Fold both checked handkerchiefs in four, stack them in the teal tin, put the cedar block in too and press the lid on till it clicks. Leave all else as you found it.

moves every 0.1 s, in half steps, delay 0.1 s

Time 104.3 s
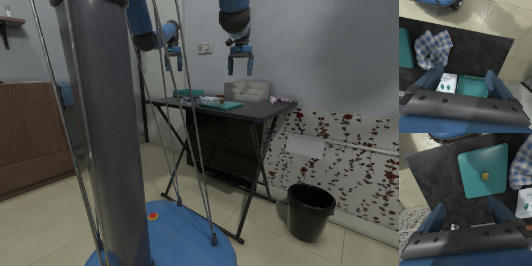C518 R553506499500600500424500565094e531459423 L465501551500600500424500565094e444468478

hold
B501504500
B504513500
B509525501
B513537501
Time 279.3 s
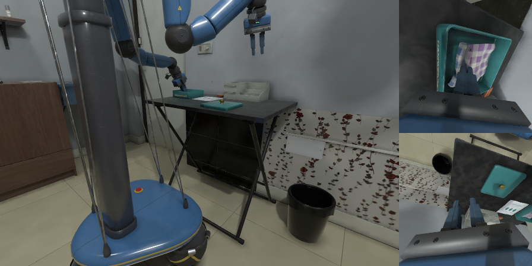C518 R563484462521592532404513525022e486474428 L479538596535584542553445565003e412472509

L499498498497502503500
L495488494497502503500
L491476489497500503500
L485460481497500503500
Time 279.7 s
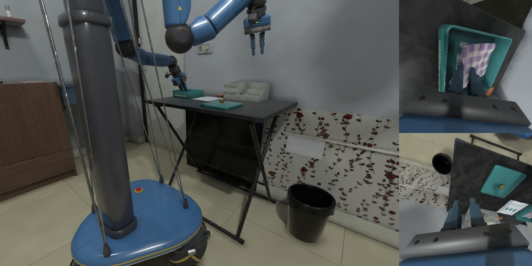C518 R563484462521592532404513525022e486474428 L478536595533585540555448566016e411472509

L480448476497500503500
L478434475498498501500
L486426477496496499504
L512432493492486500500
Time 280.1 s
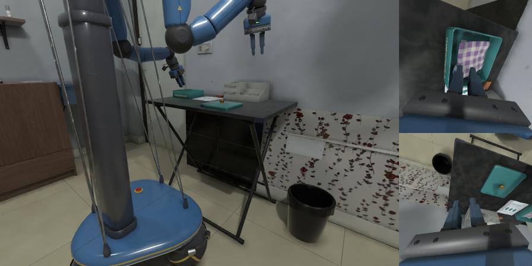C518 R563484462521592532404513525022e486474428 L474521590532587538554450568016e407474503

L543442510486472498511
L569448522481460494500
L586452527475450493508
L598454528472446488500
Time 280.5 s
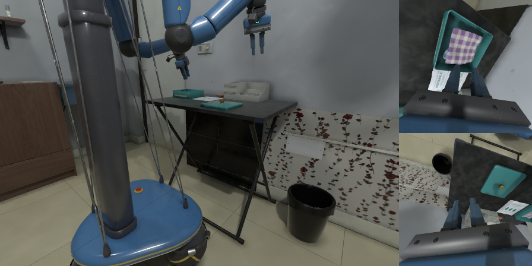C518 R563484462521592532404514525022e486474428 L487509593524591534530460587035e420470516

L602456527473444484508
L599460526476446483500
L593462525480450482510
L590464526483452480500
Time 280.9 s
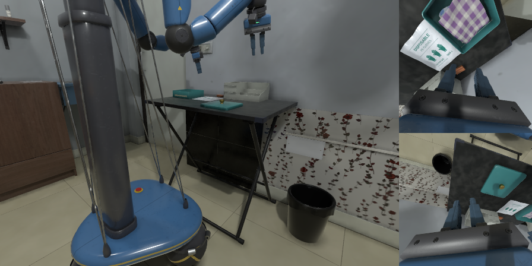C518 R563484462521592532404514525022e486474428 L507501599523594527492474596049e434462527

L590468526486454477510
L590470528488454476500
L590470528490454476510
L588470527495456476500
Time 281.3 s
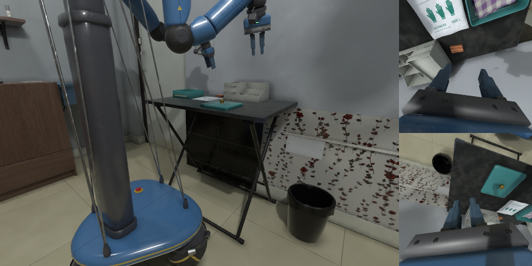C518 R563484462521592532404514525022e486474428 L527494605529592526455489589069e448450536

L580474525498460477503
L559480519499472483500
L536486512499484489500
L515494506502492494500
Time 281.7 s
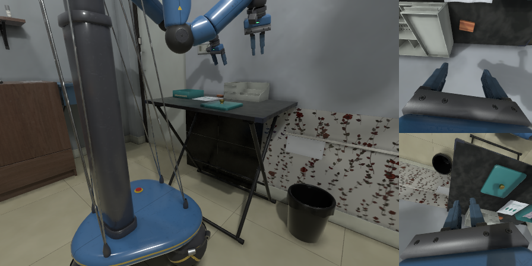C518 R563484462521592532404513525022e486474428 L544489610535588532432500574076e460436541

L503498503
hold
hold
hold
hold
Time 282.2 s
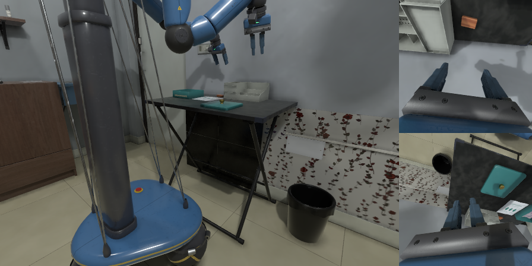C518 R563484462521592532404513525022e486474428 L544489610535587534431500573076e460436541

R500502500 L500502500
R498510499e498510499 L498510499e500510500
R498522499e498524499 L498522499e500524500
R500532500e500536500 L500534500e500536500
R502542501e498540499 L502542501e500540500
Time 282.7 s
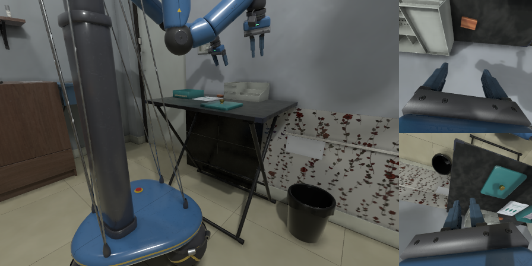C518 R563487462521592532404513525022e486479427 L544492610535587534432500573076e460440541

R500550500e492540498 L500550500e500540500
R500546500e494540498 L500546500e500538500
R500538500e498540499 L500540500e500540500
R500536500e500540500 L500536500e500540500
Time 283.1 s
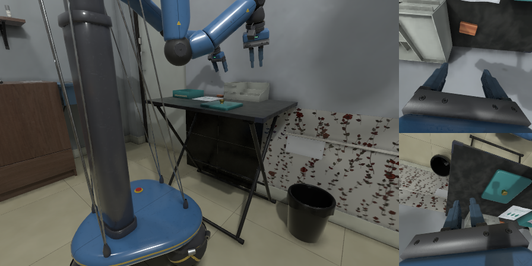C518 R563498462521592532404513525022e485487427 L544503610535587534432500573076e460449541

R498540499e498540499 L498538499e500540500
R500538500e500540500 L500536500e500540500
R500538500e500540500 L500538500e500540500
R500538500e498540499 L500540500e500540500
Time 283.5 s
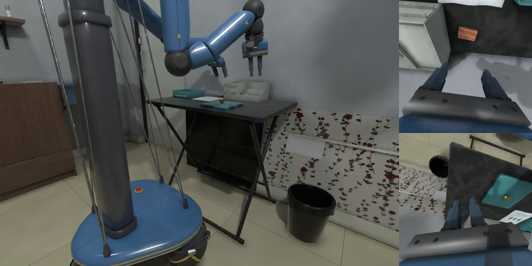C518 R563507462521592532404514525022e485496427 L544512610535587534432500573076e460458541

R500540500e498540499 L500540500e500540500
R500538500e500540500 L500538500e500540500
R500536500e500540500 L500536500e500540500
R500538500e500540500 L501538498e500540500
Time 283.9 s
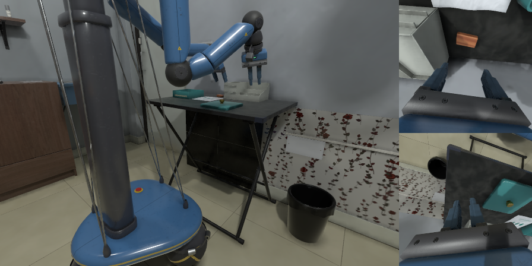C518 R563515462521592532404514525022e485503427 L544520610535587534432500573076e460464541

R500538500e500540500 L501538498e500540500
R498538499e498540499 L498538499e500540500
R498536499e500540500 L498536499e499540502
R501530498e504540501 L500530500e500540500
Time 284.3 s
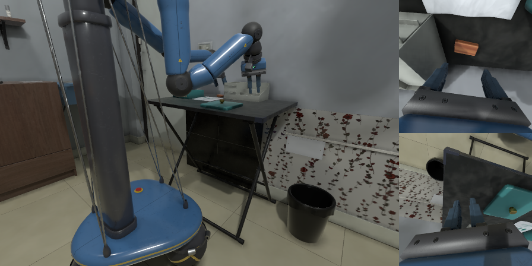C518 R563524462521592532404513525022e485514427 L544529610535587533432500573076e460476541

R501520498e508534502 L500520500e500534500
R500508500 L500508500
hold
hold
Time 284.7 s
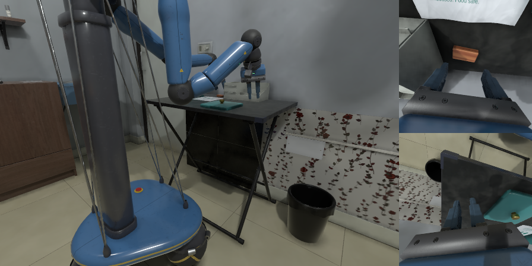C518 R563528462521592532404514525022e486518428 L544533610535587534432500573076e460480541

hold
hold
L501510498
L503520497500502500500
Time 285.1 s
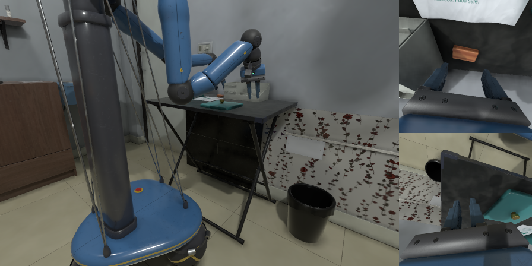C518 R563528462521592532404514525022e486518428 L544533610535587534432500573076e460480541

L503532497500506500500
L503542497
L501542496498502499500
L501532498
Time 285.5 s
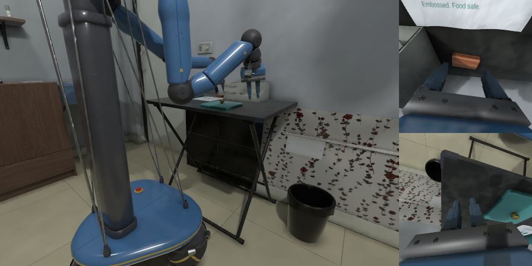C518 R563528462521592532404513525022e486518428 L545540609536587532433500575076e461479542

L500518500
hold
hold
L498504499500500500496
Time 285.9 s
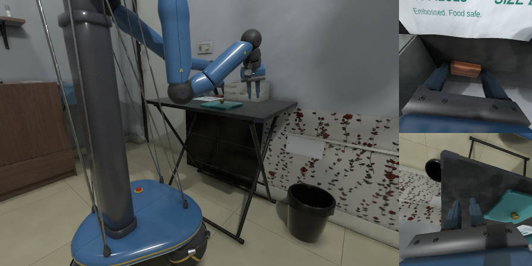C518 R563528462521592532404514525022e486518427 L545544609536587532434500575076e462477542

L498504499500500500495
hold
hold
hold
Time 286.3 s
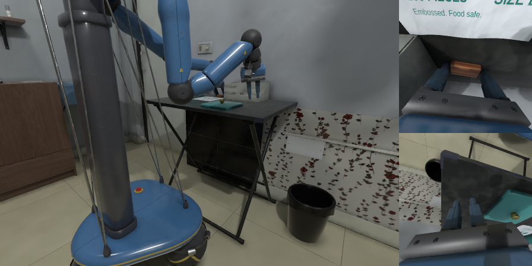C518 R563528462521592532404513525022e486518427 L545544609537587532434500575072e461478542

L500504500500500500496
hold
L500504500500500500496
hold
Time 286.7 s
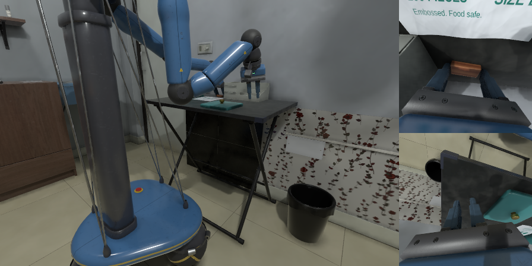C518 R563528462521592532404513525022e486518427 L545544609537587532434500575065e461478542

L498504499499500502496
hold
hold
L500504500500500500500
L500504500500500500496
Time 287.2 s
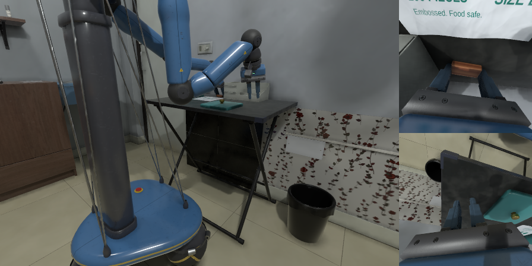C518 R563528462521592532404513525022e486518428 L545544609536587532434500575061e461478542

hold
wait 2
L498504499500500500496
hold
hold
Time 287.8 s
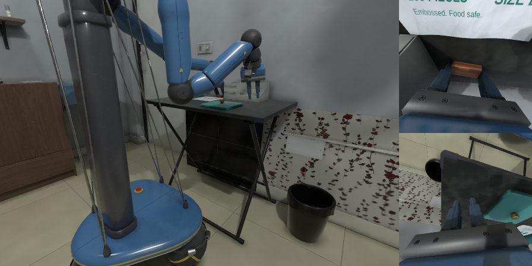C518 R563528462521592532404513525022e486518427 L545544609537587532434500575059e461478542

hold
R500496500 L500500500
R500484500e498484499 L500488500e500484500
R500468500e498466499 L500468500e500466500
R500454500e500458500 L498452499e500458500
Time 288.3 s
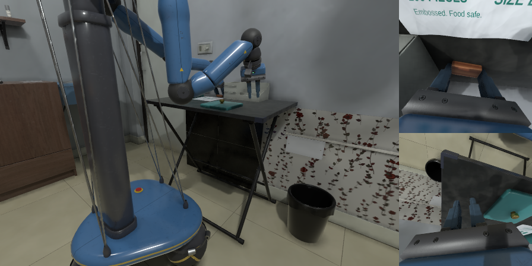C518 R563525462521592532404513525022e486515428 L545542609536587532434500575059e461474542

R498446499e506458502 L498444499e498462499
R500450500e504460501 L498450499e498462499
R502458501e500458500 L500458500e500458500
R500460500e498458499 L500460500e500458500
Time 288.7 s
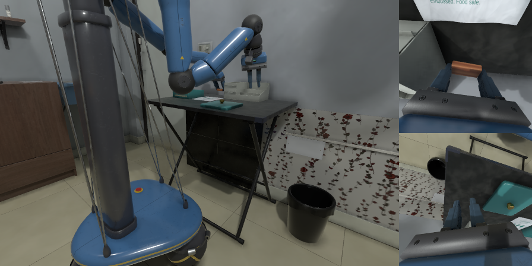C518 R563515462521592532404514525022e487508428 L545532609536587532434500575059e461468542

R500462500e496458499 L500458500e502458501
R500470500e490458497 L500468500e503454503
R498484499e490474497 L500484500e503468503
hold
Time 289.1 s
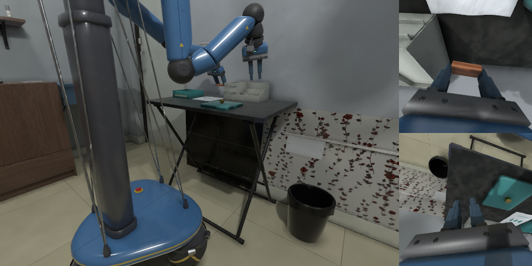C518 R563507462522592532404514525022e486497427 L545523609536587532434500575059e461456542

R500500500
hold
hold
L486498498
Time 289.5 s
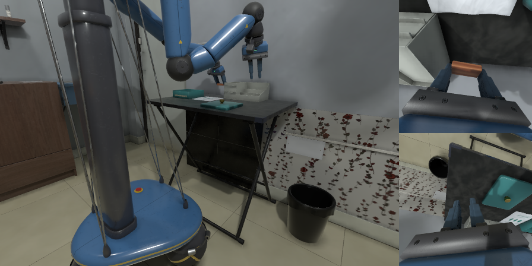C518 R563507462521592532404513525022e486497427 L545524609536587532434500575059e461457542

L468496497500498500500
L441496495500494500500
L419494493500492500500
L401496490500492500500
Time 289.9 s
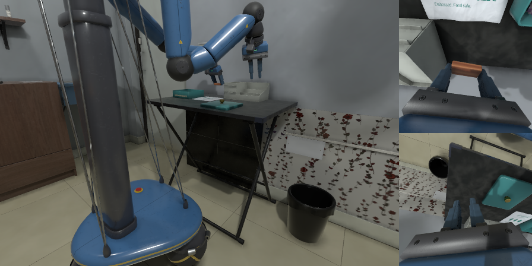C518 R563507462521592532404513525022e486497428 L538523609536588533432500574059e455466539

L393496490500490500500
L390496491500488500500
L392496492500490500500
L400498494499492502500
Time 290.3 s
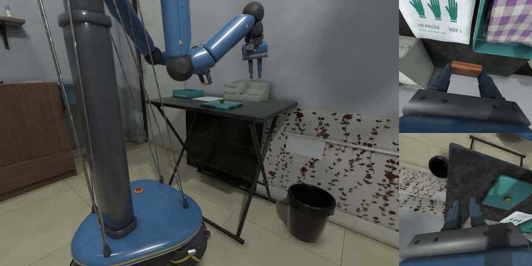C518 R563507462521592532404513525022e486497428 L512522606533587536426500568059e434485529

L406500494499492502500
L419506493500494500500
L433518495500496500500
L451548496
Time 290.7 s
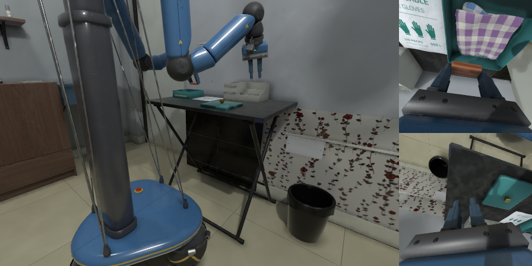C518 R563507462521592532404513525022e486497428 L494522605532587537424500564059e425490524

L470574497
L485570500
L494550500
L498528499
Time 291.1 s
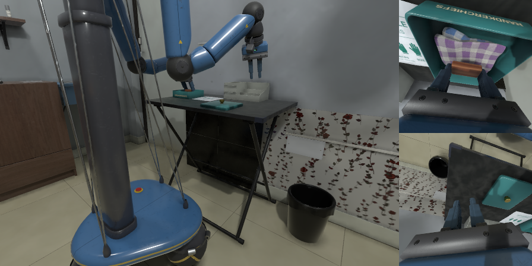C518 R563507462521592532404513525022e486497427 L486537604531588537423500564059e420492519

L501512498500500500490
hold
L500500500500500500512
hold
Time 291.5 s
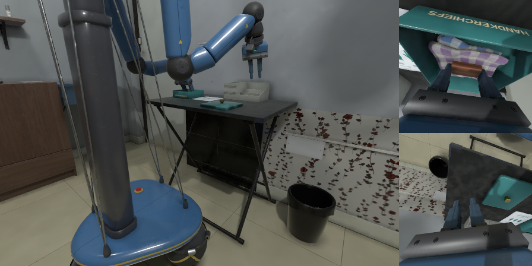C518 R563507462521592532404513525022e486497427 L486539604531588537423500564059e419492519

hold
L500498500
hold
hold
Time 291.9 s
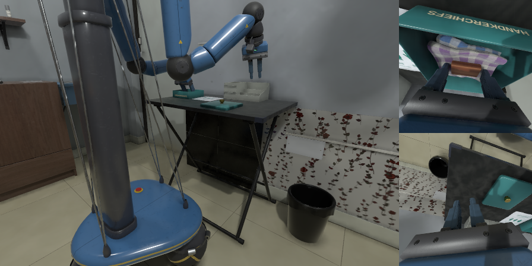C518 R563507462521592532404513525022e486497427 L486539604531588537423500564071e419492519

L500496500
L500474500
L500452500500500500497
L500442500499502502500
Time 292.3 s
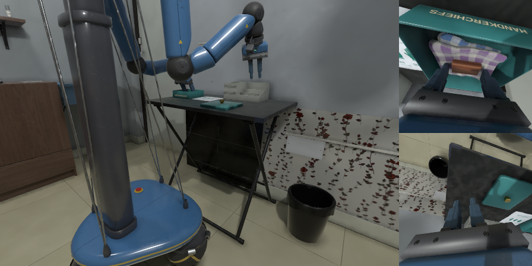C518 R563507462521592532404513525022e486497428 L486535604531587537423500564071e420492519

L501442498497506503496
L501452496489522509500
L499464496482538518500
L497472495480554527496
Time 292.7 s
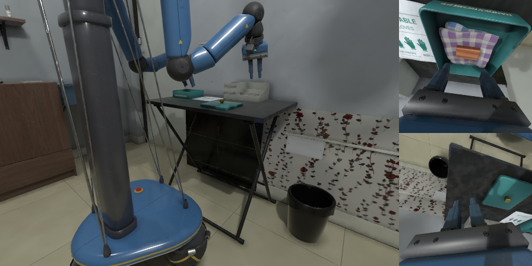C518 R563507462521592532404513525022e486497427 L486524604530591529431500573067e424489526

L495474494477564535500
L493474496480566540496
L491474495485562539500
L493480496492546529496
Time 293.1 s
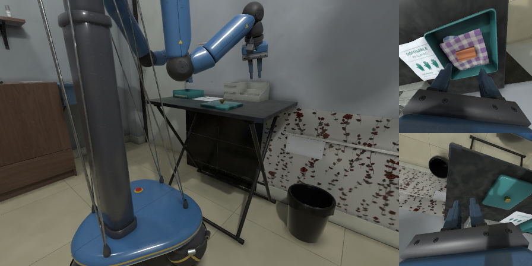C518 R563507462521592532404514525022e486497427 L485519603515599506467499594059e431482537

L496486499497528518500
L498492501500512508496
hold
L500500500500500500496
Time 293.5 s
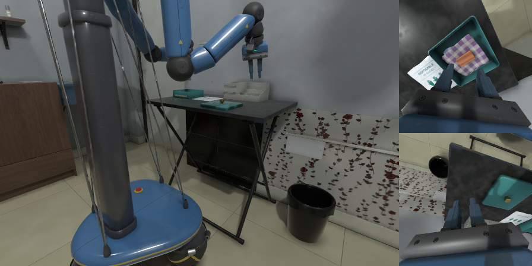C518 R563507462521592532404513525022e486497427 L484516602500600500491500600051e437477541

hold
L501500498
L506498487
L515498471
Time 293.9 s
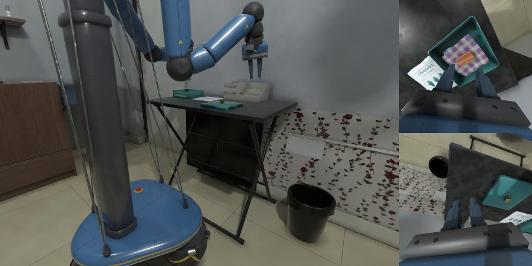C518 R563507462521592532404513525022e486497427 L484516602500600500491500600047e437477540

L528500446502500499500
L539504422503500497497
L545504409504500495500
L549502404504500495500
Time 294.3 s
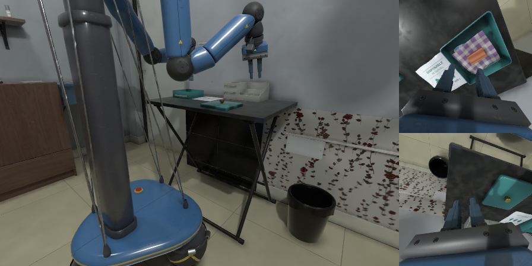C518 R563507462521592531404513525022e486497428 L490516591501600502491498600047e437481534

L549502404504500495500
L549504404502500494500
L548506406
L550504406496500499500
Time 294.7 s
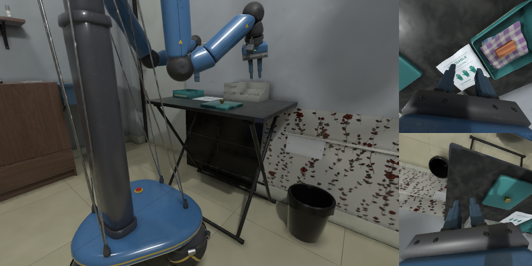C518 R563507462521592532404513525022e486497428 L503517567505600505491496599044e438486520

L549506408
L547508409496500501500
L545510409494500505500
L546512411496500507500
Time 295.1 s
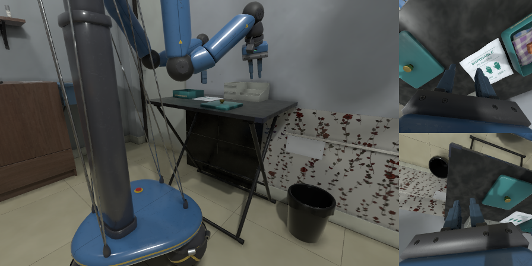C518 R563507462521592532404513525022e486497428 L513519546504600502490498600044e443486513

L546518413496500505500
L543522415497500503500
L543524417
L543524417
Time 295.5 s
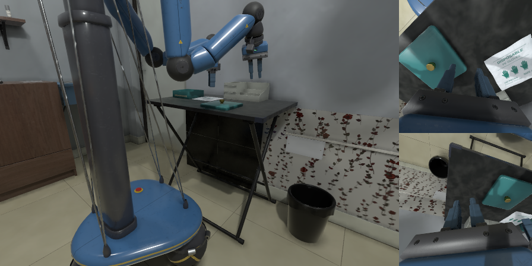C518 R563507462521592532404513525022e486497428 L522522529500600500490500600044e447484508

L542522420
L537520428
L526516445
L516508467
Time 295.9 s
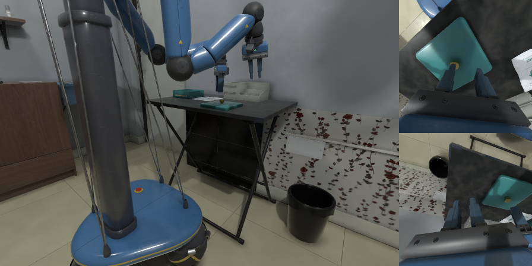C518 R563507462521592532404513525022e486497427 L532528510500600500490500600044e454481501

L506502485
hold
hold
L500500500
